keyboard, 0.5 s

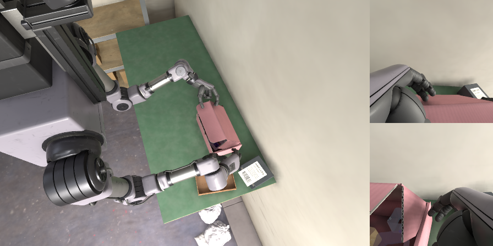R 164 944 299, -15 78 60, 98 3 20, 70, tips 15 4 124, 24 89 125, 5 89 125, -11 40 66, -27 37 59. L 92 850 521, 15 56 -81, -94 -18 -30, 56, tips 15 -11 124, 24 -82 125, 5 -83 125, -11 -40 65, -27 -38 59. Base. Camera 1057, -3 90 44, 100 3 0

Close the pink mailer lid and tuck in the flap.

L> z6 thumb 0 1 0 index -1 -1 0
